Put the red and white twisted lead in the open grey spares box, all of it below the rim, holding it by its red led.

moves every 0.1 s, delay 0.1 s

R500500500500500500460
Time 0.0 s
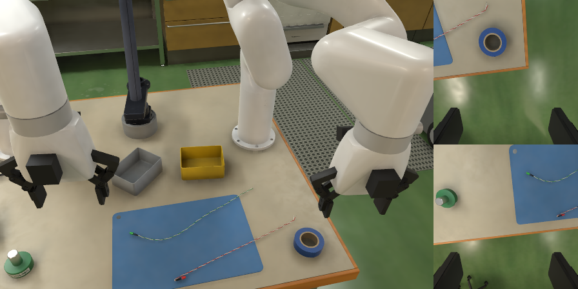C541 R444612346500600500600500507089e376527425 L560621348500600500600500507089e507530436

R503502500500503500460
R508505499500507500460
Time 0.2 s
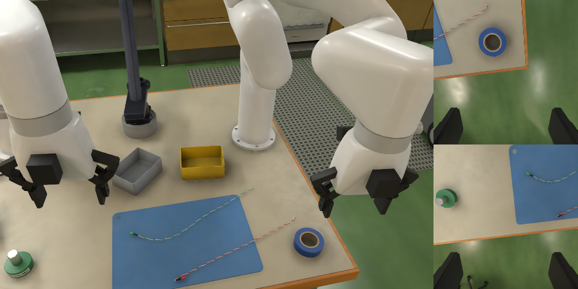C541 R444612346500600500600500507089e376527425 L560621348500600500600500507089e507530436

R518511498500515500500
R528517497500524500460
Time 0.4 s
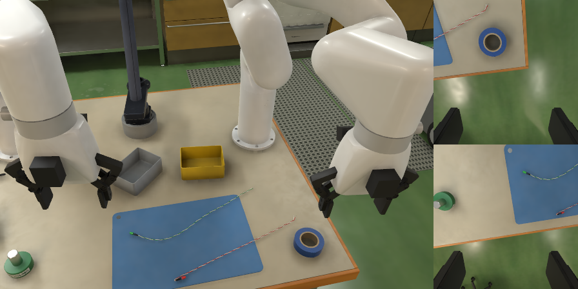C541 R446614345500600500600500500082e377527424 L560621348500600500600500507089e507530436

R539524497500530500460
R546528496500532500461
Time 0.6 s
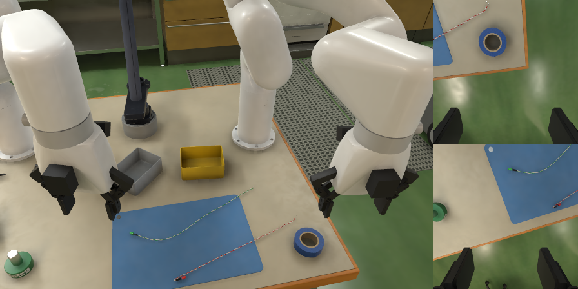C541 R452618345500600500598500481065e380529421 L560621348500600500600500507089e507530436

R549531495500533500500
R549532495499533500500
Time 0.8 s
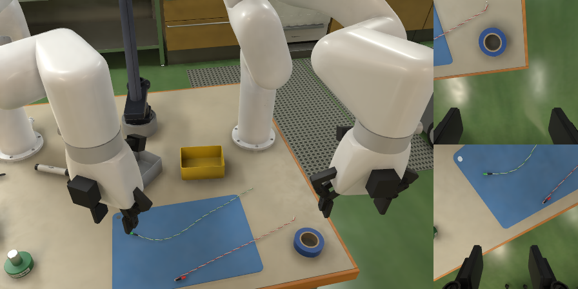C541 R462623343500600501591500459047e385532415 L560621348500600500600500507089e507530436

R546535496499532500500
R543539496499532499500
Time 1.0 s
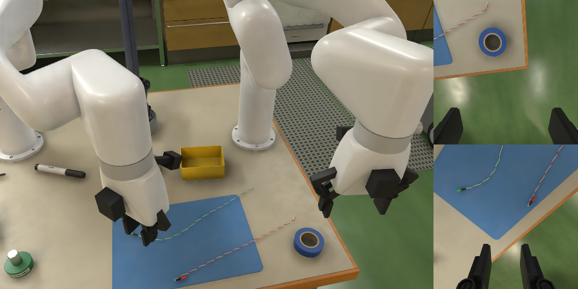C541 R472630343499600500579501439030e392537409 L560621348500600500600500507089e507530436

R532541496499530500500
R521538497499527500500
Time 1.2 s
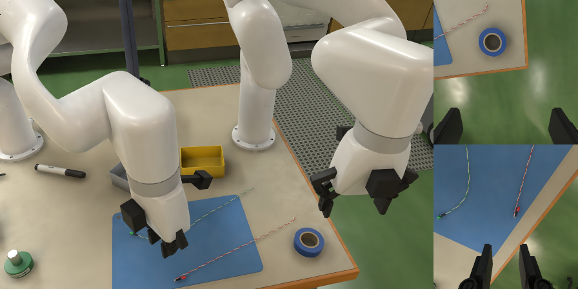C541 R480638342500600501563501423030e399542405 L560621348500600500600500507089e507530436

R511528498499521499500
R504520499499515499500
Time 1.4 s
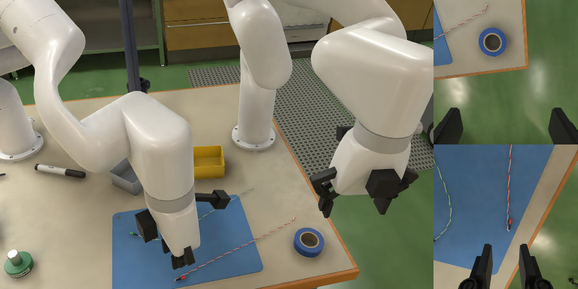C541 R483644342499600501552501415030e404547403 L560621348500600500600500507089e507530436

R500510499499508499500
R500504500
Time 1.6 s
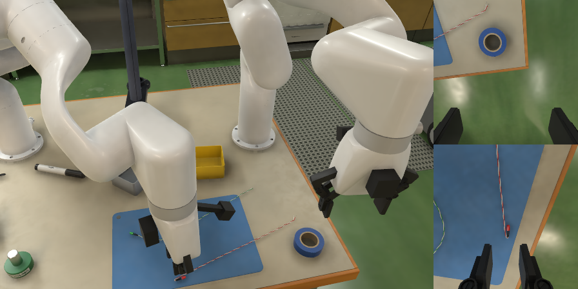C541 R485649341500600500540500408030e406549402 L560621348500600500600500507089e507530436

hold
hold
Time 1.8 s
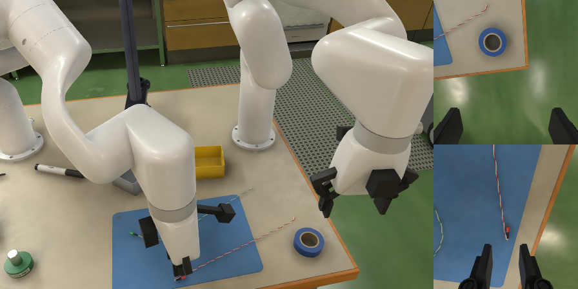C541 R484650341500600500539500408030e406549402 L560621348500600500600500507089e507530436

R500500500500500500492
R500504499
R500510499
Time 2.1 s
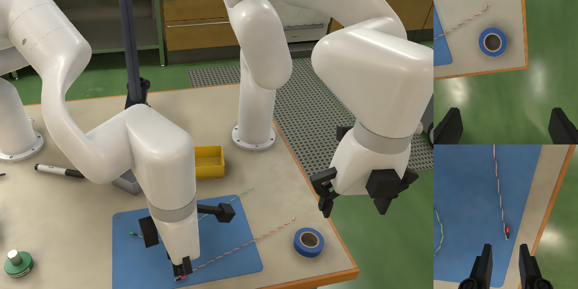C541 R484650341500600500539500408030e406549402 L560621348500600500600500507089e507530436

R499518499
R499522499
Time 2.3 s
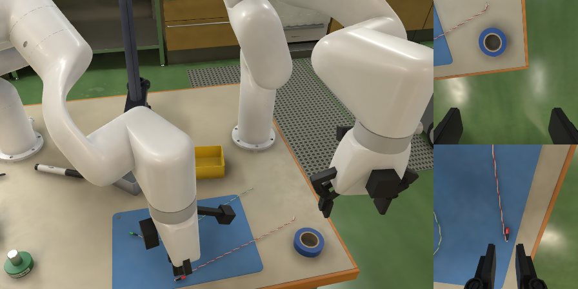C541 R485651341500600500539500408022e406550402 L560621348500600500600500507089e507530436

R499522499500501500500
R500519499
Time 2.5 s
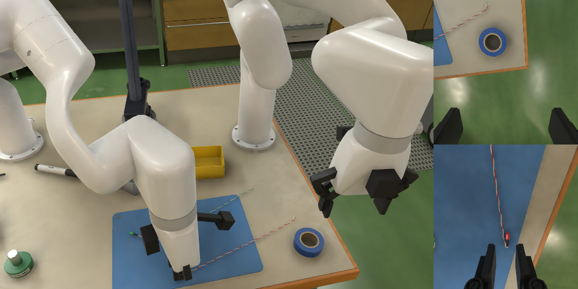C541 R484656341500600500539500408022e407552400 L560621348500600500600500507089e507530436

R500513499500501500500
R500509500
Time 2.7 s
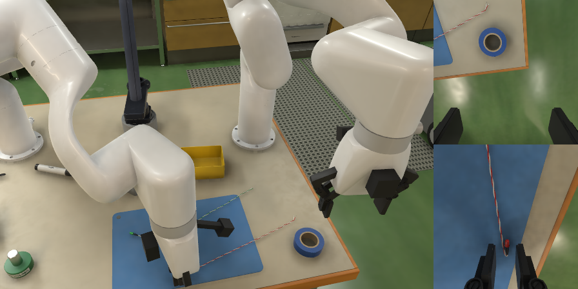C541 R484660341500600500538500408022e408553400 L560621348500600500600500507089e507530436

hold
R500501500
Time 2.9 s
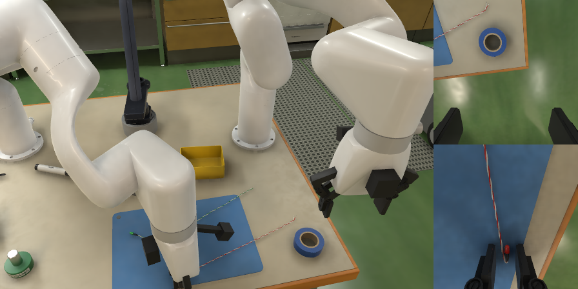C541 R484662341500600500538500407022e409554399 L560621348500600500600500507089e507530436

hold
R500501501500500500490
R500501501500500500490
R500501501500500500490
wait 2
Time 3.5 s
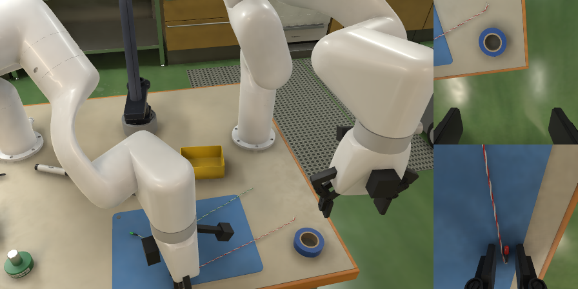C541 R484662341500600500538500407022e409554399 L560621348500600500600500507089e507530436

hold
R500501500
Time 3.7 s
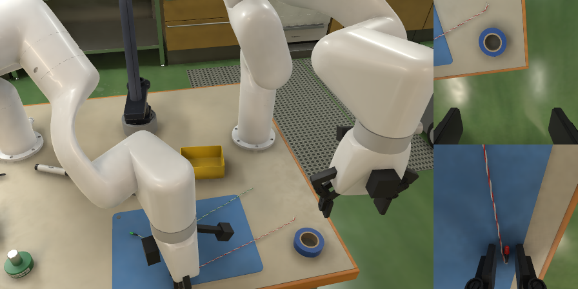C541 R484662341500600500538500407020e409554399 L560621348500600500600500507089e507530436

R500501499500500500483
R500501499
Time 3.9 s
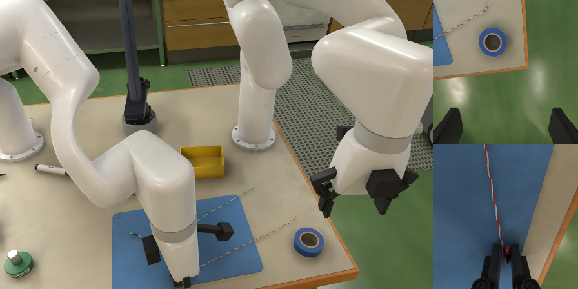C541 R484662341500600500538500407013e409554399 L560621348500600500600500507089e507530436

hold
hold
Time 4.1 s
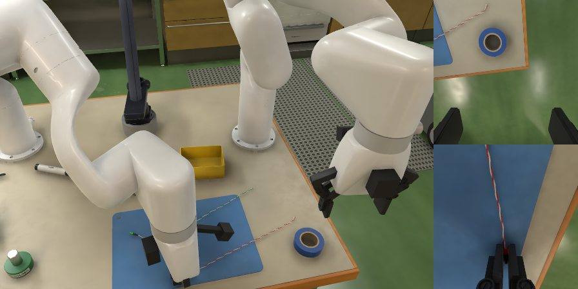C541 R484662341500600500538500407006e409554399 L560621348500600500600500507089e507530436

hold
hold
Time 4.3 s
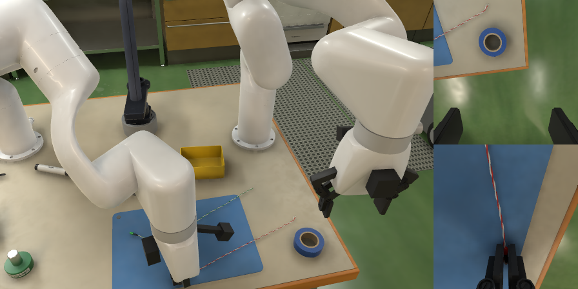C541 R484662341500600500538500407005e409554399 L560621348500600500600500507089e507530436

hold
R500498500
R500494500
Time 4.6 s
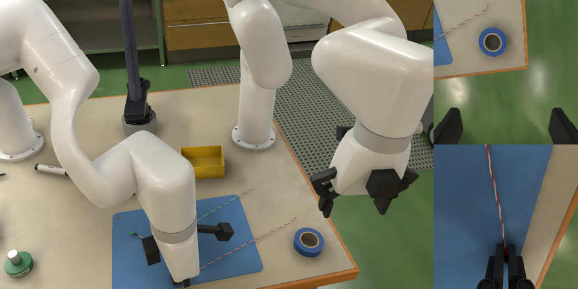C541 R484662341500600500538500407005e409554399 L560621348500600500600500507089e507530436

R500487500500502500500
R499480501500505500500
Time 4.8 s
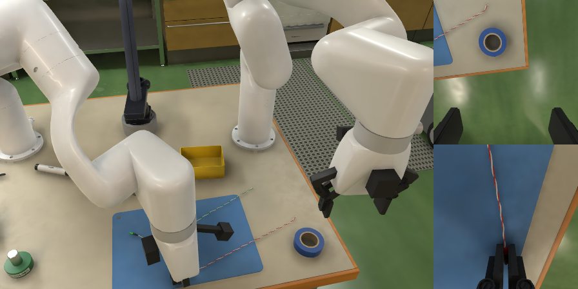C541 R484662341500600500538500407005e408554399 L560621348500600500600500507089e507530436

R497474504500510500500
R495467508500514500500e493481516
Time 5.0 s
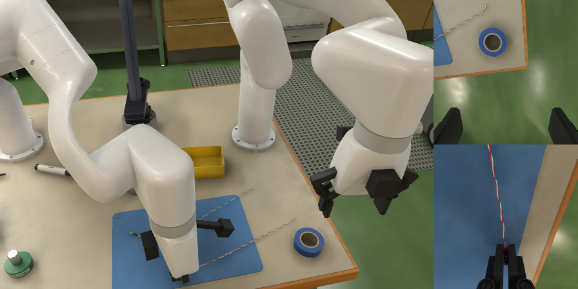C541 R484658341500600500535500406005e407552400 L560621348500600500600500507089e507530436

R493459513500519500500
R492453516500523500500
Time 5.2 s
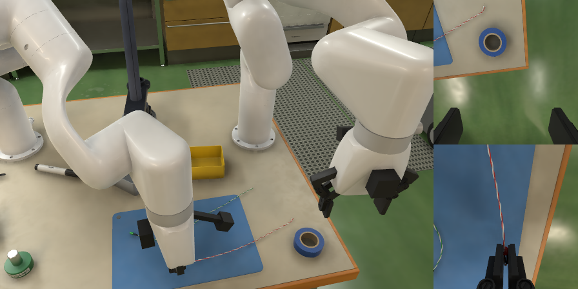C541 R483651342500600500526500403005e406548403 L560621348500600500600500507089e507530436

R491450519500527500500
R493449523501529500500
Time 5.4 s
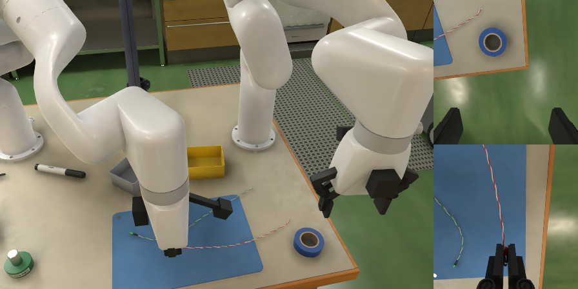C541 R482644345501600500514500401005e403543408 L560621348500600500600500507089e507530436

R498449526501530500500
R502449526501530501500
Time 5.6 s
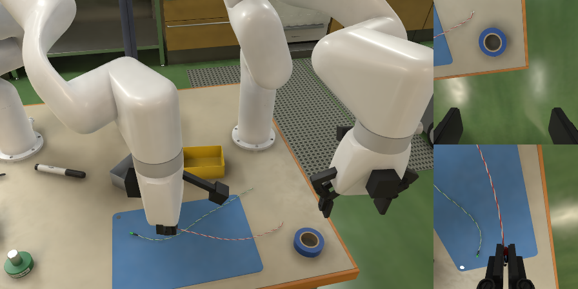C541 R480632350501600499489500401005e399538413 L560621348500600500600500507089e507530436

R507451527501529501500
R511452528500529501500
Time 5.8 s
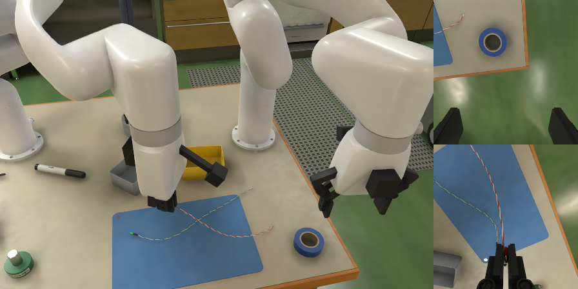C541 R480621355501600500468500405005e396535418 L560621348500600500600500507089e507530436

R513454529500529500500
R513455531500529500500
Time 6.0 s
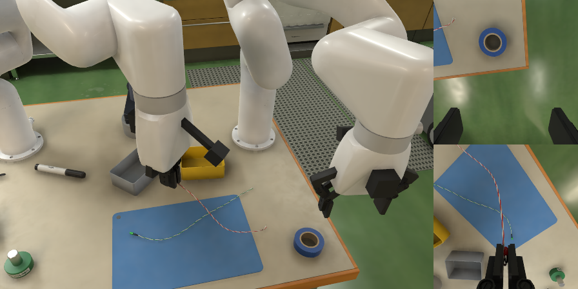C541 R482614360501600500454500411005e394533421 L560621348500600500600500507089e507530436

R510457533500529500500
R505461536501529501500
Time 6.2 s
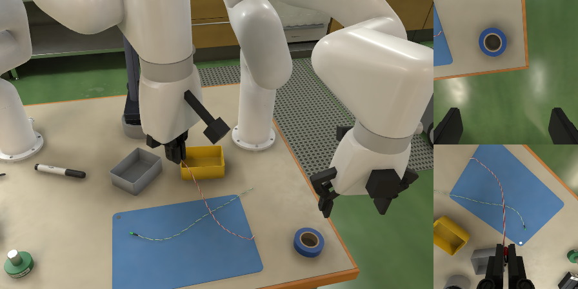C541 R485602367501600499433500426005e393532423 L560621348500600500600500507089e507530436

R499465539501528500500
R492467541500528500500
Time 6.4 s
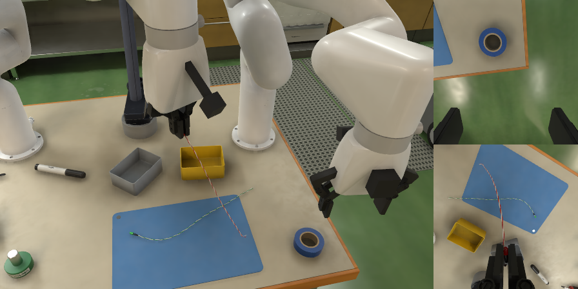C541 R486596373501600499422500437005e391531426 L560621348500600500600500507089e507530436

R485471543500528500500
R480474545500529501500
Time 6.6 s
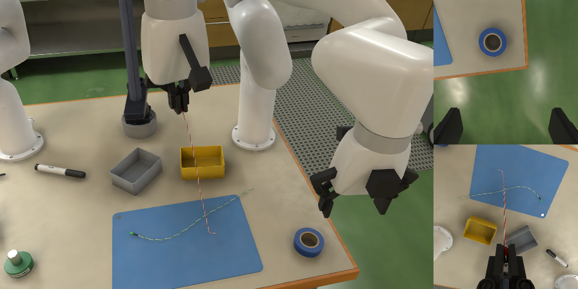C541 R485589381501600499411501454005e388529430 L560621348500600500600500507089e507530436

R477477546500528501500
R476480546500528501500
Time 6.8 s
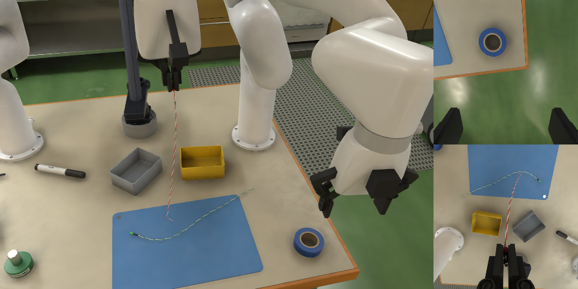C541 R481582392501600499402501478005e382527433 L560621348500600500600500507089e507530436

R476484543500527501500
R477486541500526500500
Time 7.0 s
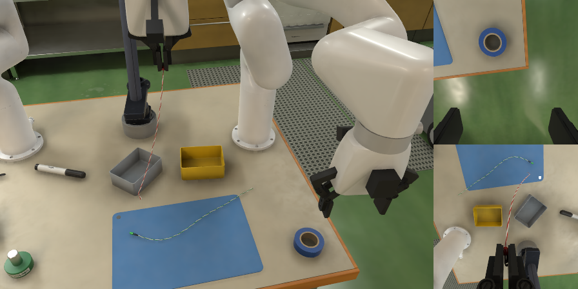C541 R476577401500600498400500497005e375525437 L560621348500600500600500507089e507530436

R481489538500523500500
R485492534501520500500
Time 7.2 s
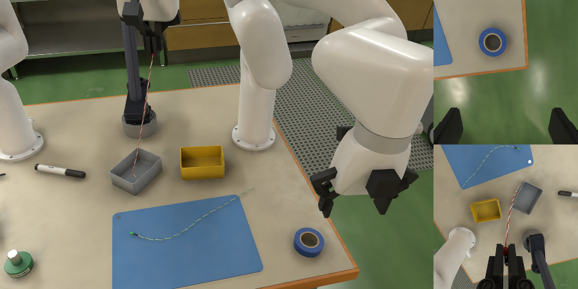C541 R471575410500600498401500516005e369525440 L560621348500600500600500507089e507530436

R489496530501517501500
R492497527500515501500
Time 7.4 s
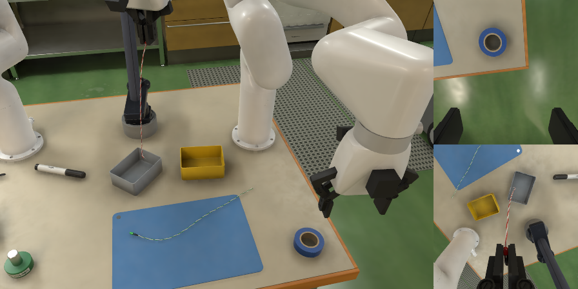C541 R468573417500600498405501531005e365525442 L560621348500600500600500507089e507530436

R496500525500512501500
R499502521500509500500
